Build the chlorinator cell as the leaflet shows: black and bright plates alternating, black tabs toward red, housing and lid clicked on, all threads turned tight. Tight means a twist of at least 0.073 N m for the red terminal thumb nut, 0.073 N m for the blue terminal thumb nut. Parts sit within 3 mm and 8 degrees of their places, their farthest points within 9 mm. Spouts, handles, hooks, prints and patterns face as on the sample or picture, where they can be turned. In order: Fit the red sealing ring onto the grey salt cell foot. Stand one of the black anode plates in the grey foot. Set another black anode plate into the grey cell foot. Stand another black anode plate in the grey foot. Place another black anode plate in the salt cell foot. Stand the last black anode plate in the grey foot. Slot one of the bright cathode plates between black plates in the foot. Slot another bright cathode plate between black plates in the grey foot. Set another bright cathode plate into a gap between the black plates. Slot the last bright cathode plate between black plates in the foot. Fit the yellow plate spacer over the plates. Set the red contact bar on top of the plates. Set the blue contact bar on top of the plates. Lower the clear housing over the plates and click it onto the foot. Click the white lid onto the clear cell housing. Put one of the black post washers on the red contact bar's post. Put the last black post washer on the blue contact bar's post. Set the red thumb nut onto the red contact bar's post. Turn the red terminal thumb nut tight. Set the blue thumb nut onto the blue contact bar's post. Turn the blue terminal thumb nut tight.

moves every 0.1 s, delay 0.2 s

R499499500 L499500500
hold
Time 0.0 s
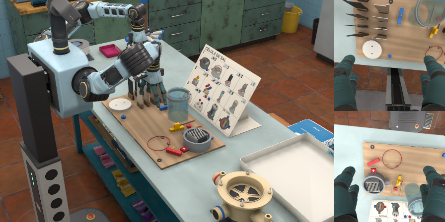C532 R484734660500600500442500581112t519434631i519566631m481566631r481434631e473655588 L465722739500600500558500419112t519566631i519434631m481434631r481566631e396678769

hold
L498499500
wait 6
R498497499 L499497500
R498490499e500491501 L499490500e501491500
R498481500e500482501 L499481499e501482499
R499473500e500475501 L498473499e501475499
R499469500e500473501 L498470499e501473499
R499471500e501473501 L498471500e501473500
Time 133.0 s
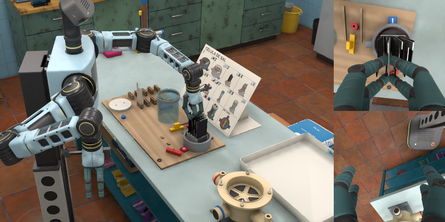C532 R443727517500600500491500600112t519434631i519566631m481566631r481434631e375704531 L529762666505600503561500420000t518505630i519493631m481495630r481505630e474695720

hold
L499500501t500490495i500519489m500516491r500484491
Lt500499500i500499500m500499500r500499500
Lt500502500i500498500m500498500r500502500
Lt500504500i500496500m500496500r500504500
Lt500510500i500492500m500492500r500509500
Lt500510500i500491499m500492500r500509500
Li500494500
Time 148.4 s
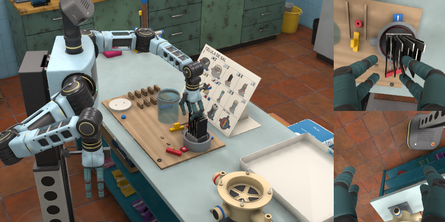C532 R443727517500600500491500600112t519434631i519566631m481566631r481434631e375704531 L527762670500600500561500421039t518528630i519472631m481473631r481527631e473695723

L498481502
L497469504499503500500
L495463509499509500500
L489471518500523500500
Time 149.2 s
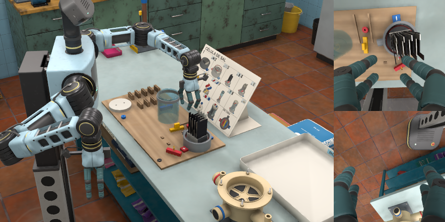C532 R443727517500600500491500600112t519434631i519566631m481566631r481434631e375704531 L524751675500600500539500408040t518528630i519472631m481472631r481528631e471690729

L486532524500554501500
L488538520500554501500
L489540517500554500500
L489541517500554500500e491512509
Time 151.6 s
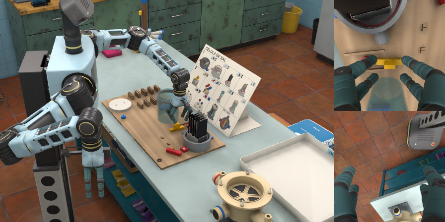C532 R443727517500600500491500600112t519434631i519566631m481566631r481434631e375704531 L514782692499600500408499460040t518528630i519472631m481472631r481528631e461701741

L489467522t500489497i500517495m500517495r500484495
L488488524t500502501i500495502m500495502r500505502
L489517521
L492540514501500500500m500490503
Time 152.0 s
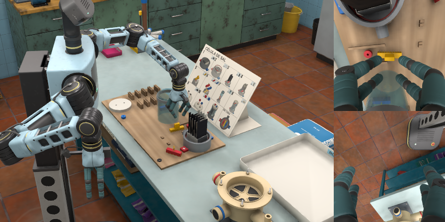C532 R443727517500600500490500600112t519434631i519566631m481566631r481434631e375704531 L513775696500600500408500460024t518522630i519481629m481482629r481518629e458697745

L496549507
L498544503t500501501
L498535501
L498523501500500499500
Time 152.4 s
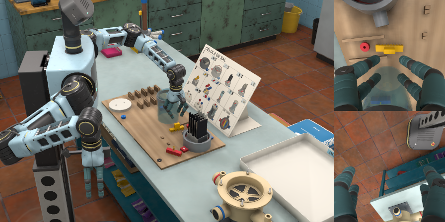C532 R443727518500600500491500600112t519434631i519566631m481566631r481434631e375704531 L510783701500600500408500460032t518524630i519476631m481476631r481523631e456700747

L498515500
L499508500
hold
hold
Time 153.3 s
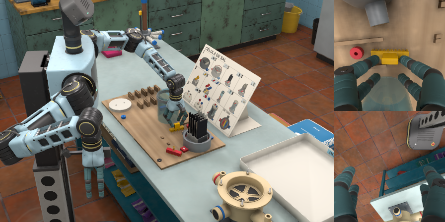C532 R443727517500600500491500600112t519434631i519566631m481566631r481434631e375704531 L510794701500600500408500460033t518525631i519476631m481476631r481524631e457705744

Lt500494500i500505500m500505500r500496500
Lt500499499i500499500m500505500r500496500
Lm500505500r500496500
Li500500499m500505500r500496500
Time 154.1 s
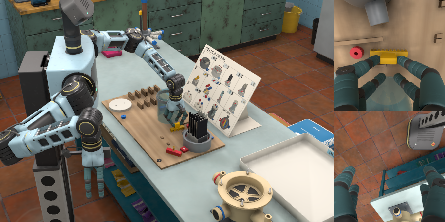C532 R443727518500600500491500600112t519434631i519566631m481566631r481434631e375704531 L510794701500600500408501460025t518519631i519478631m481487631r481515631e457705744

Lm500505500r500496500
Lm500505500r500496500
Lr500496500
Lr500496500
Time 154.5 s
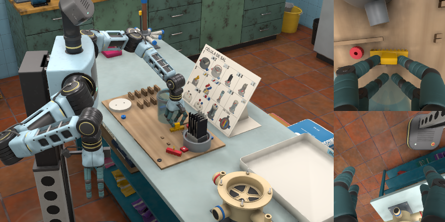C532 R443727517500600500491500600112t519434631i519566631m481566631r481434631e375704531 L510794701500600500408501460026t518520631i519478631m481492631r481511631e457705744

Lt500498500i500505499m500504498r500496499
Lt500491497i500515495m500514493r500488494
Lt500485495i500523491m500522488r500480489
L499494500t500484494i500524490m500523486r500478487
L499486500r500478487
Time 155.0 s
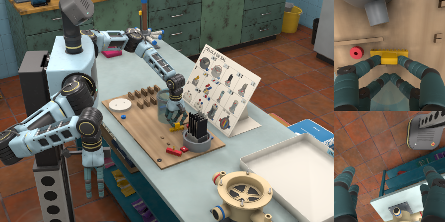C532 R443727518500600500491500600112t519434631i519566631m481566631r481434631e375704531 L510794701500600500408500460023t518520631i519480631m481495631r481508631e457705744

L499472500m500522486
L499457500
L499443500
L499433500
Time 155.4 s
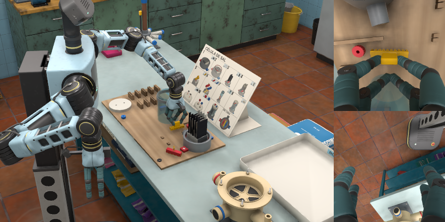C532 R443727517500600500491500600112t519434631i519566631m481566631r481434631e375704531 L510790701500600500408501460021t518518630i519481631m481497631r481507630e456703745

L502433495500492500500e497472507
L506438488500478501500
L511447480500464501500
L515455473500454501500
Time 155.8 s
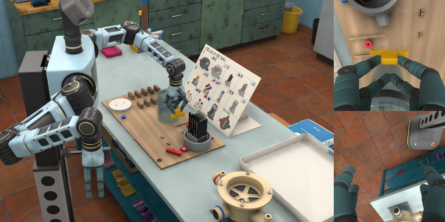C532 R443727518500600500491500600112t519434631i519566631m481566631r481434631e375704531 L510774701501600500409501459021t518518630i519481631m481497630r481507630e454696749

L517461469500448500500
L519464466500446500500
L519468464500445500500
Re500500499 L520473462500445499500e525489467
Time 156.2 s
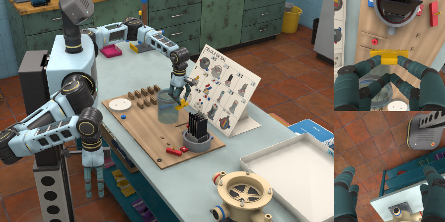C532 R443727518500600500491500600112t519434631i519566631m481566631r481434631e375703531 L515756693500600501435501424021t518518630i519481631m481497630r481507630e459691745

L522480460500445499500e525490464
Re501503499 L523487458500445499500
L523495458499447499500
L522502460500450499500
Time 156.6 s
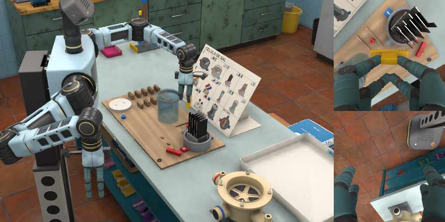C532 R443727517500600500491500600112t519434631i519566631m481566631r481434631e375703531 L521747682500600501489501401021t518518630i519481631m481497630r481507630e467687735

L518506467500458499500
L513509476500467499500
L508508485499477499500
hold
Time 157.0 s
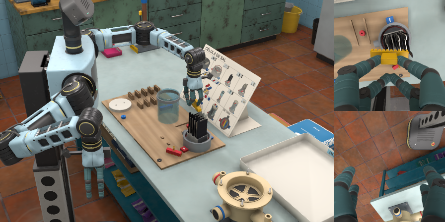C532 R443727517500600500491500600112t519434631i519566631m481566631r481434631e375704531 L529747669499600501543501410021t518518630i519481631m481497630r481507630e474687722

hold
hold
hold
hold
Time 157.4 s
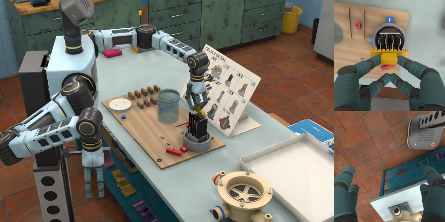C532 R443727517500600500491500600112t519434631i519566631m481566631r481434631e375704531 L531749665500600500560500420021t518518630i519481631m481497631r481507630e475688718

L499501501
L499503501500499500500
L499505501
L499506501
L499506501500499500500
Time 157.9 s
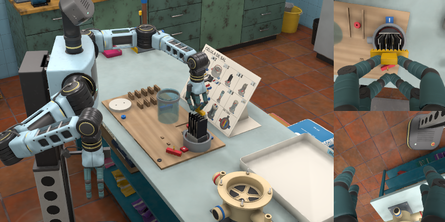C532 R443727517500600500491500600112t519434631i519566631m481566631r481434631e375704531 L531749665500600500560500420021t518518630i519481631m481497630r481507630e475689718

L499506501
L499506501
L499507501
L499507501
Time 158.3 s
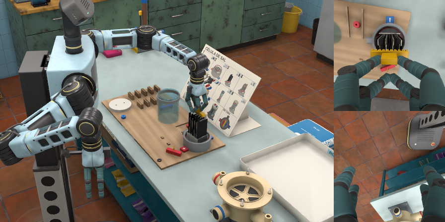C532 R443727517500600500491500600112t519434631i519566631m481566631r481434631e375704531 L531751665500600500561500421021t518518630i519481631m481497631r481507630e476690717

L499507501
L499507501
L499507501
L499506501
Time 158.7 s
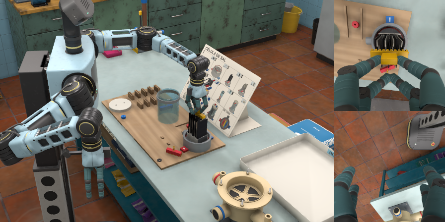C532 R443727517500600500491500600112t519434631i519566631m481566631r481434631e375704531 L531754665500600500561500421021t518518630i519481631m481497630r481507630e476691717

L499506501
L499506501
L498507501
L498507501
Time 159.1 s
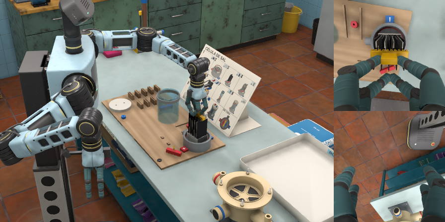C532 R443727517500600500491500600112t519434631i519566631m481566631r481434631e375704531 L531756665500600500561500421021t518518630i519481631m481497631r481507630e476692717

L498507501
L499506501
L499504501
hold
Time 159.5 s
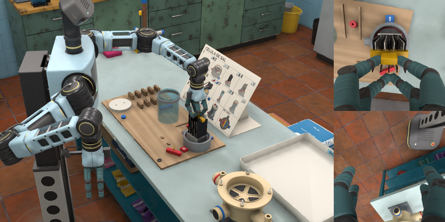C532 R443727517500600500491500600112t519434631i519566631m481566631r481434631e375704531 L531758665500600500561500421021t518518630i519481631m481497630r481507630e476693717

hold
hold
Lt500489496i500518493m500517490r500483491
Lt500496499i500506498m500506497r500494497
Lt500501500i500499500m500499500r500501500
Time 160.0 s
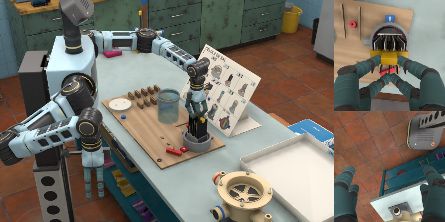C532 R443727517500600500491500600112t519434631i519566631m481566631r481434631e375704531 L531759665500600500561500421021t518518630i519481631m481496631r481507630e476693716

Lt500503500i500497500m500497500r500503500
Lt500505500i500495500m500495500r500505500
Lt500518500i500483500m500474500r500523500
Lt500528500i500473500m500463500r500534500
Lt500529500i500471500m500460500r500537500
Lt500516500i500483500
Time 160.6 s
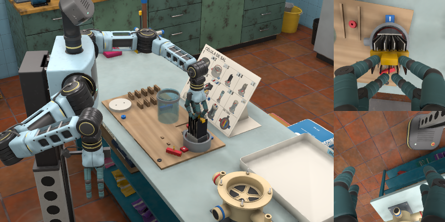C532 R443727517500600500491500600112t519434631i519566631m481566631r481434631e375704531 L531759665500600500561500421035t518526631i519474631m481489631r481514631e476693716

hold
hold
hold
L499498501
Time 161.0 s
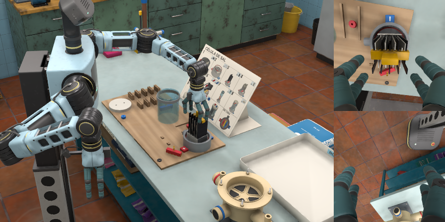C532 R443727517500600500491500600112t519434631i519566631m481566631r481434631e375704531 L531759665500600500561500421086t518552631i519449631m481451632r481549631e476693716

L499492501
L499483501
L497470500
L493463497500499500500
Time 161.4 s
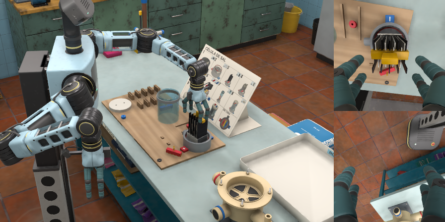C532 R443727517500600500491500600112t519434631i519566631m481566631r481434631e375704531 L531758665500600500561500421087t518552631i519449631m481449631r481551631e476693716

L481472487500495500500
L467491477500490500500
L461515473500487500500
L462534473500485500500
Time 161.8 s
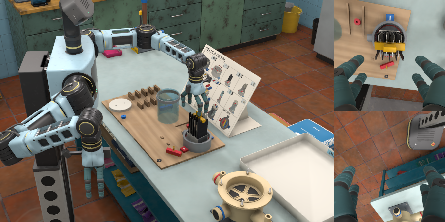C532 R443727517500600500491500600112t519434631i519566631m481566631r481434631e375704531 L528749663500600500563500423087t518552631i519449631m481449631r481551631e475689718

L466547476500485500500
L470554479500485500500
L472558481499485500500
L473558482499485500500
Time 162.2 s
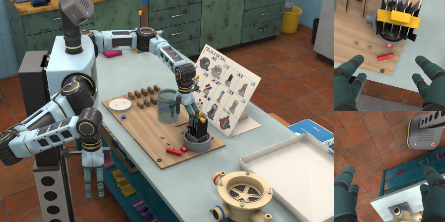C532 R443727517500600500491500600112t519434631i519566631m481566631r481434631e375704531 L517759654501600501575500434087t518552631i519449631m481449631r481551631e475692717

L475553483499486500500
L477547485499488500500
L482537489500490500500
L487527492500493500500
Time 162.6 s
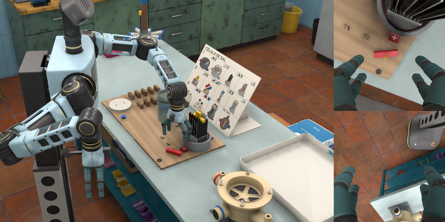C532 R443727517500600500491500600112t519434631i519566631m481566631r481434631e375704531 L509777648500600500585500447087t518552631i519449631m481449631r481551631e475701714

L492516496
L495508498
hold
hold
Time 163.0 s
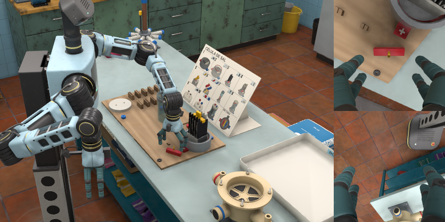C532 R443727517500600500491500600112t519434631i519566631m481566631r481434631e375704531 L506785645500600501588500453087t518552631i519449631m481449631r481551631e475706711

hold
L499507500499499499500
L499515500
L498525500
L498530501
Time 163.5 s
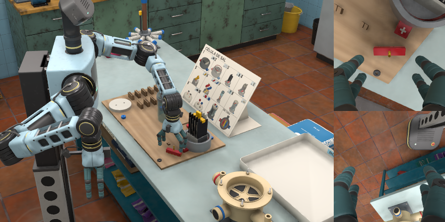C532 R443727517500600500491500600112t519434631i519566631m481566631r481434631e375704531 L505786645500600500588500453087t518552631i519449631m481449631r481551631e475707711

L498529501
L499523501
L499515500
hold
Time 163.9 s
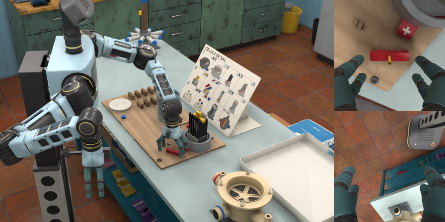C532 R443727517500600500491500600112t519434631i519566631m481566631r481434631e375704531 L505795645500600500589500454087t518552631i519449631m481449631r481551631e474711709

hold
hold
hold
Lt500494500i500505500m500505500r500494500
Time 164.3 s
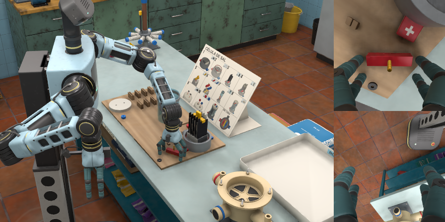C532 R443727517500600500491500600112t519434631i519566631m481566631r481434631e375704531 L505799645501600500589499454087t518552631i519449631m481449631r481551631e473713708

Lt500488500i500511500m500511500r500488500
Lt500488500i500511500m500511500r500488500
Lt500488500i500511500m500511500r500488500
Lt501500500i500499500m500511500r500488500
Lm500512500r500488500
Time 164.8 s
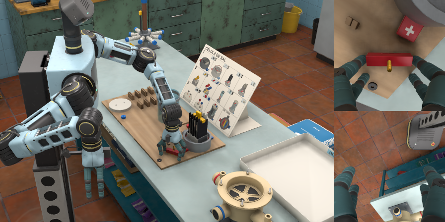C532 R443727517500600500491500600112t519434631i519566631m481566631r481434631e375704531 L505799645501600500589499454070t518542631i519456631m481457631r481542631e473713708

Lm500512500r500488500
Lt500499500i500501500m500501500r500499500
Lt500486499i500521499m500516496r500484496
Lt500473495i500540492m500532487r500469487
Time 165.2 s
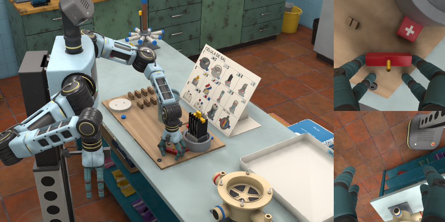C532 R443727517500600500491500600112t519434631i519566631m481566631r481434631e375704531 L505799645501600500589499454071t519542631i519455631m481469631r481529631e473713708

L499498501t500465491i500551483m500542478r500459478
L499491501m500530483r500471483
L500482502t499463488i500555478m500520488r500480488
L503469504500502500500e505481508
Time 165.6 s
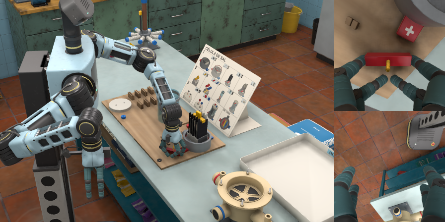C532 R443727517500600500491500600112t519434631i519566631m481566631r481434631e375704531 L505799645501600500589499454066t519539631i519457632m481494624r481505623e473713708

L507458508500505500500t500463489
L514448512500510501500
L519443516500514501500
L523439519500517501500
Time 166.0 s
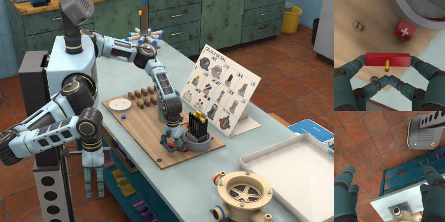C532 R443727517500600500491500600112t519434631i519566631m481566631r481434631e375704531 L506791646501600500588499452065t518538630i519456632m481494624r481504624e474708710

L525438521500518500500
L525438521500518500500
L525439521500518500500
L526447522501517500500
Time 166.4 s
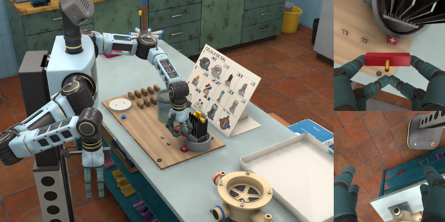C532 R443727517500600500491500600112t519434631i519566631m481566631r481434631e375704531 L513773651500600499579499439065t519538630i519456632m481494624r481504624e475699715

L527459523501515501500
L523476520501511501500
L518490516500507500500
L510498510500504500500
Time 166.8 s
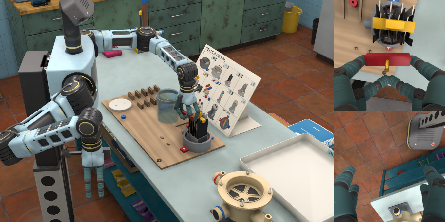C532 R443727517500600500491500600112t519434631i519566631m481566631r481434631e375704531 L522756657500600500566500425065t519538630i519456632m481494624r481504624e475691718

hold
hold
hold
hold
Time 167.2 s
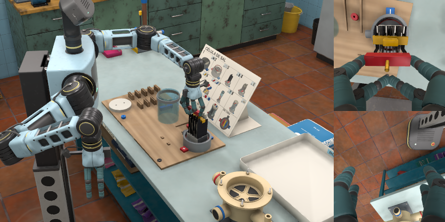C532 R443727517500600500491500600112t519434631i519566631m481566631r481434631e375704531 L526753661499600500561500421065t519538630i519456632m481494624r481504624e475690718

L499500501500500499500
L500501500500501499500
L500503498500502499500
L500505498500502499500
L499506498
